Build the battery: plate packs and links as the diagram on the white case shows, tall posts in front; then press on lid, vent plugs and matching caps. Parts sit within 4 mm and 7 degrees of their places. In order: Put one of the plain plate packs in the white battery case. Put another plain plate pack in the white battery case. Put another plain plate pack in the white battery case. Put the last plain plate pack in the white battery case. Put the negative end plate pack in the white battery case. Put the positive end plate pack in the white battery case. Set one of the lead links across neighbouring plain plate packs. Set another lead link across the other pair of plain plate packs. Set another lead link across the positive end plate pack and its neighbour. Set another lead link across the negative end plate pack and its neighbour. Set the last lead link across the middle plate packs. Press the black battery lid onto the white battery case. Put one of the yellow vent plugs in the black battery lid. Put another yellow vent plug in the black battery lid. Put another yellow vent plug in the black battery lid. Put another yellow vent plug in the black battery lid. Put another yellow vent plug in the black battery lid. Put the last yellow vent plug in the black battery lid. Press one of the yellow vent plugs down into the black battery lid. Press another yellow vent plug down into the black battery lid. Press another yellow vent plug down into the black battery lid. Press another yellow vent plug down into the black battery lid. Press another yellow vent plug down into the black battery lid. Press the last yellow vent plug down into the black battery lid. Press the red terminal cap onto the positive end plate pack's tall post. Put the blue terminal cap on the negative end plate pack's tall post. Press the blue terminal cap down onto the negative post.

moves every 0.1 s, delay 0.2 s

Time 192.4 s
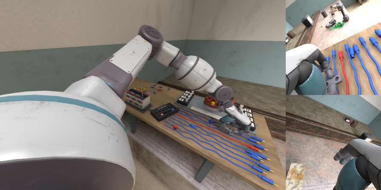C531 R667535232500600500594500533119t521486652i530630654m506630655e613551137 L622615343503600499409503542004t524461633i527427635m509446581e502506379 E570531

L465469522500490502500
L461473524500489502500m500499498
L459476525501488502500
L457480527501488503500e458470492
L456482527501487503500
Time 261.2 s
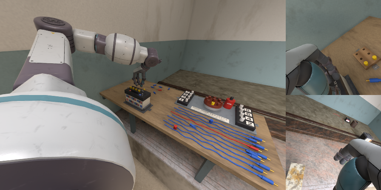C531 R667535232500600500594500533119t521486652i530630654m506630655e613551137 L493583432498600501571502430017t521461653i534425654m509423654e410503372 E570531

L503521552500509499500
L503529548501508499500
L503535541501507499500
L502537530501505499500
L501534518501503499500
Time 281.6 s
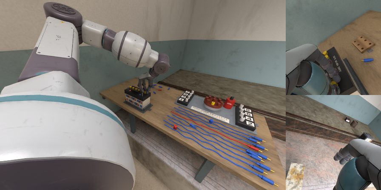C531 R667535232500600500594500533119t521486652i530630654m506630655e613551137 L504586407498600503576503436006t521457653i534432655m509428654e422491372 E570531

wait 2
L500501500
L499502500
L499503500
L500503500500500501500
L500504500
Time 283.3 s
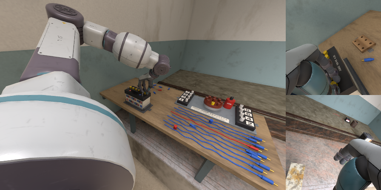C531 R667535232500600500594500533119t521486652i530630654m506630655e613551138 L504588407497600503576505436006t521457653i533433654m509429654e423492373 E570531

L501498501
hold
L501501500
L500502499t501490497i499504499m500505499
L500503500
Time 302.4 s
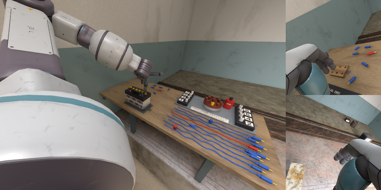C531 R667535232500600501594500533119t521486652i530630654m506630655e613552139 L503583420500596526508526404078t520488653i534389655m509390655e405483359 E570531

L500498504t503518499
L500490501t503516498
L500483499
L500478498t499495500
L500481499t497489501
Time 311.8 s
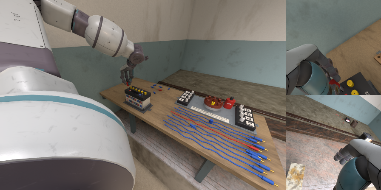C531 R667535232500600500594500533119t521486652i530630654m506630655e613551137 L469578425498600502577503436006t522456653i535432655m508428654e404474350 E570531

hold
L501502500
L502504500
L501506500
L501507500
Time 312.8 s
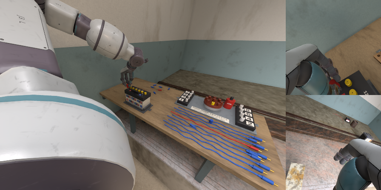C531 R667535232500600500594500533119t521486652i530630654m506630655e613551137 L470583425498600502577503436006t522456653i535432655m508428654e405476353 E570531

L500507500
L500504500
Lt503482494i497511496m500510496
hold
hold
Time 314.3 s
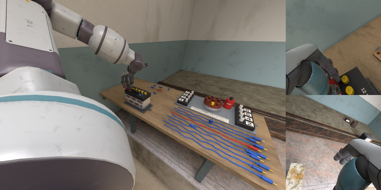C531 R667535232500600500594500533119t521486652i530630654m506630655e613551138 L470588426498600504577504436005t522457653i534432654m509430654e407478356 E570531

hold
L500512500
L500509500
L500505500
L501501500
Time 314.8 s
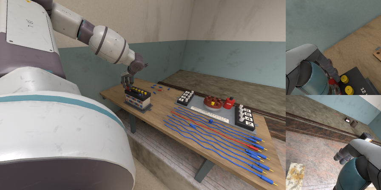C531 R667535232500600500594500533119t521486652i530630654m506630655e613551138 L470588426498600503577504436005t521456653i534432655m508429654e407478356 E570531

L501499500
L500498500
L500498500
L500498500t501487496i498508497m500506497
Lt501485495m500507497
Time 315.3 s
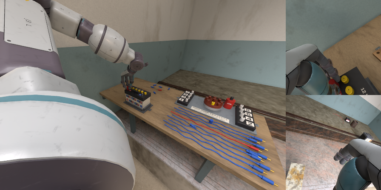C531 R667535232500600500594500533119t521486652i530630654m506630655e613551137 L470588425498600502577503436006t521457653i534431655m508429654e406477354 E570531

Lt502483494i498509496m500508496
Lt501486496i499507497m500506497
Lt500495499i500502499m500502499
Lt500501500i500499500m500499500
hold
Lt500501500i499499500m500499500
Li499499500m500499500
Lt500503500i499497500m500497500
Lt500507500i500491500m500493500
Li500488499m500491499
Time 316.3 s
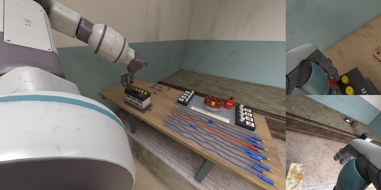C531 R667535232500600500594500533119t521486652i530630654m506630655e613551137 L470587425498600503577503436012t521459653i533428655m508426655e406477354 E570531

Lt500504500i500492500m500494500
Lt500501500i500498500m501499500
Lt500499500
L500500500
L500496500
L500491500
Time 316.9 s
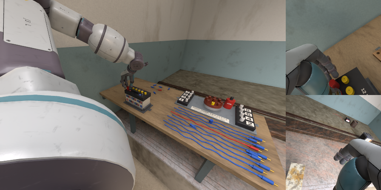C531 R667535232500600500594500533119t521486652i530630654m506630655e613551137 L470587425498600503577503436025t521465653i533419655m509420654e406477354 E570531

L500485500
L502482499
L511485495500501500500
L521490491500503500500
L533495487500506500500
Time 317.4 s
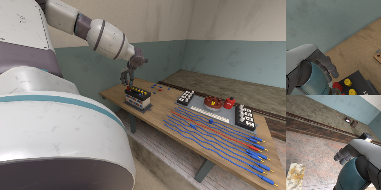C531 R667535232500600500594500533119t521486652i530630654m506630655e613551137 L472580424498600503577503436024t521464653i533419655m509420654e406475352 E570531

L540497484500507500500
L546499481499508500500
L549500480499508500500
L551500479499508500500
L551501479499508499500
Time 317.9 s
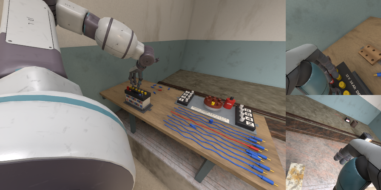C531 R667535232500600500594500533119t521486652i530630654m506630655e613551137 L495579415498600503567503426024t521464653i533419655m509420654e413477359 E570531

L551502479499508499500
L551502479500508499500
L550502479500509499500
L550503479499509499500
L551504479499508499500
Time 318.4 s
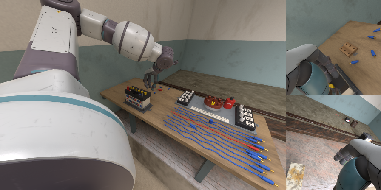C531 R667535232500600500594500533119t521486652i530630654m506630655e613551137 L518579405499600503557503418024t521464653i533419655m509420654e428485371 E570531

L551505479499508499500
L551505479499509499500
L551504479499509499500
L551505479499508499500
L551506479500508499500
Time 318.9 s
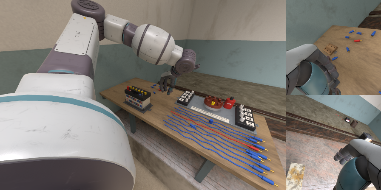C531 R667535232500600500594500533119t521486652i530630654m506630655e613551137 L547581392499600502543502410024t521464653i533420655m509420654e450486377 E570531

L551507479500509499500
L551508480499509499500
L551508480499508499500
L550509480499508499500
L550511479500509499500
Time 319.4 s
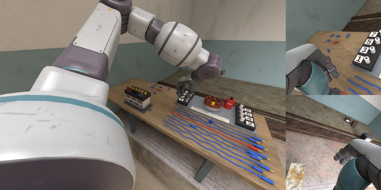C531 R667535232500600500594500533119t521486652i530630654m506630655e613551137 L570585383499600501531502405024t521464653i533420655m509420654e478480373 E570531

L550513480500509499500e543511496
L549515480499508499500e539525504
L548518481499508499500e538531505
L546522482500508499500e537533504
L543527483500507499500e535536504
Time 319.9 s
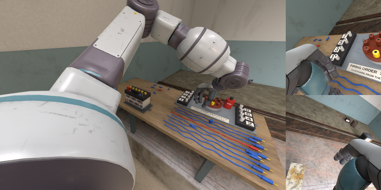C531 R667535232500600500594500533119t521486652i530630654m506630655e613551137 L598593371499600501515501401024t521464653i533420655m509420654e501487371 E570531

L535528487499506499500e529535504
L525528491500504498500
L513524495500502498500
L506517498e507514502
L502509500e501511504
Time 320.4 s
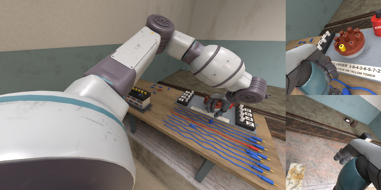C531 R667535232500600500594500533119t521486652i530630654m506630655e613551137 L611606366500600500508500400024t521464653i533420655m509420654e515501371 E570531

L500504501500501500500e499506503
Le499501501
hold
L500501499t500501500i500499500m500499500
L500505499
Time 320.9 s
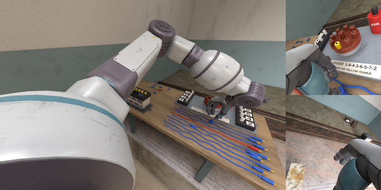C531 R667535232500600500594500533119t521486652i530630654m506630655e613551137 L611608366500600500507500400024t521464653i533420655m509420654e515504372 E570531

L500510498
L500514499t500501500
L500515499
L500515500
L500513500
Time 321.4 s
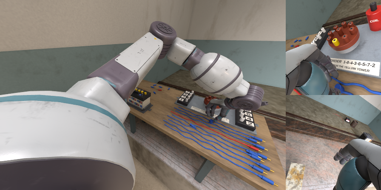C531 R667535232500600500594500533119t521486652i530630654m506630655e613551137 L611613365500600500507500400026t521466653i533419655m509419654e517506372 E570531

L500511500
L500507500
L500504500
hold
hold
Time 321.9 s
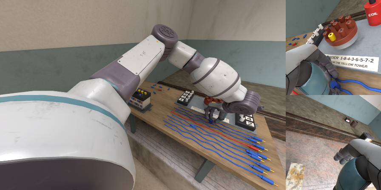C531 R667535232500600500594500533119t521486652i530630654m506630655e613551137 L611618365500600500507500400027t521466653i533419655m509419654e519508372 E570531

hold
Lt500496500i500504500m500503500
Lt500494500i500506500m500505500
hold
Lt500495500i500506500m500505500
Lt500495500i500506500m500505500
Lt500495500i500506500m500505500
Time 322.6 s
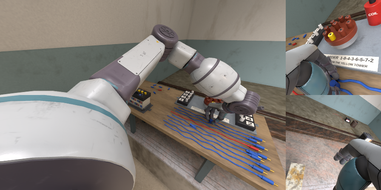C531 R667535232500600500594500533119t521486652i530630654m506630655e613551137 L611618365500600500507500400015t521460653i534425655m509424654e519508372 E570531

Lt500499500i500506500m500505500
Lt501495498i500503499m499502499
Lt501487495i499505497m499504497
Lt502479493i498507496m499506496
L500497500t502480493i498509496m499507496
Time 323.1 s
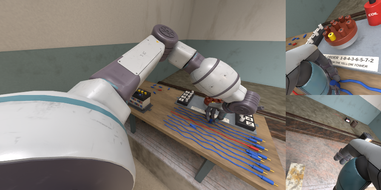C531 R667535232500600500594500533119t521486652i530630654m506630655e613551137 L611618365500600500507500400008t521457653i534429655m509428654e519508372 E570531

L499491500500499500500
L498483500m500508497
L495477501500499500500t503483495
L488470504500498500500
L480465507500496500500
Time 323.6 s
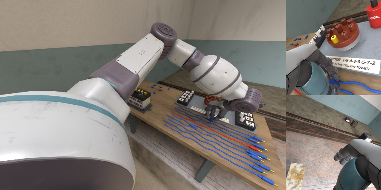C531 R667535232500600500594500533119t521486652i530630654m506630655e613551137 L610612365500600500508500400006t521455652i534429654m509428654e516505372 E570531

L471464509500494500500e467488510
L463465512500492500500
L457469514500491500500
L453473515500490501500
L451477515501490501500
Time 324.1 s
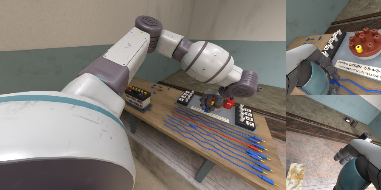C531 R667535232500600500594500533119t521486652i530630654m506630655e613551137 L595594370501600500519500402006t521455653i534429654m509428654e498499378 E570531

L450480516501490501500
L449483516500489501500e453510512
L448486517500489502500e452515512
L447488517500489502500
L447490517500489501500
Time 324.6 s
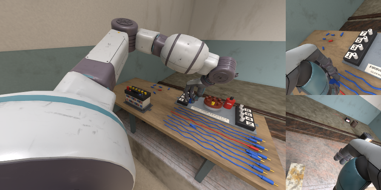C531 R667535232500600500594500533119t521486652i530630654m506630655e613551137 L567584379501600501538501408006t521455653i534429654m509428654e473502384 E570531

L447491517501489501500
L446492517501489502500
L453494515500490502500
L464497512500492501500e469515499
L474498510501494501500e477498496
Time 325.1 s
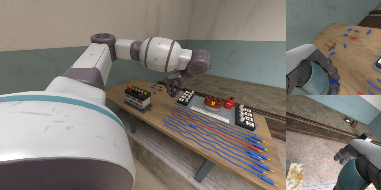C531 R667535232500600500594500533119t521486652i530630654m506630655e613551137 L543579387500600502553501415006t521455653i534429654m509428654e447517388 E570531

L478497508501495501500e481490494
L477498507500495501500e481493494
L476498507500495501500e480494494
L476498508500495501500e480495494
L477499508500495501500e481493493
